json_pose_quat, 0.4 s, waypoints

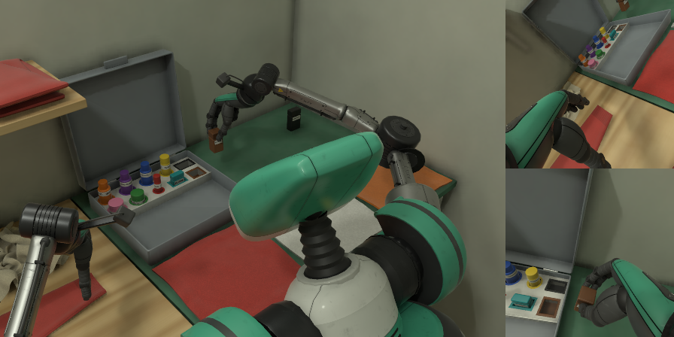R 749 -206 117, 7 37 -93, 98 -18 0, 23, tips 14 27 125, 24 65 126, 6 66 125, -10 42 56, -22 42 51. L 490 273 131, -1 0 -100, -92 40 1, 96, tips 15 12 123, 21 -106 124, 4 -106 125, -13 -107 122, -28 -104 102. Base. Camera -194 457 789, 63 -53 -56, -64 -77 0
{"right": {"position": [0.749, -0.206, 0.117], "rotation": [0.121, -0.755, -0.627, -0.148], "gripper": 0.023, "thumb": [0.014, 0.027, 0.125], "index": [0.024, 0.065, 0.126], "middle": [0.006, 0.066, 0.125], "ring": [-0.010, 0.042, 0.056], "little": [-0.022, 0.042, 0.051]}, "left": {"position": [0.490, 0.273, 0.131], "rotation": [0.003, 0.547, -0.837, -0.003], "gripper": 0.096, "thumb": [0.015, 0.012, 0.123], "index": [0.021, -0.106, 0.124], "middle": [0.004, -0.106, 0.125], "ring": [-0.013, -0.107, 0.122], "little": [-0.028, -0.104, 0.102]}, "base": [0.000, 0.000, 0.000]}

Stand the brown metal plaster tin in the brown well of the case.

{"right": {"position": [0.742, -0.144, 0.103], "rotation": [0.119, -0.695, -0.691, -0.157], "gripper": 0.008, "thumb": [0.017, 0.044, 0.120], "index": [0.022, 0.055, 0.123], "middle": [0.006, 0.059, 0.123], "little": [-0.021, 0.041, 0.051]}, "base": [-0.001, 0.000, 0.000]}
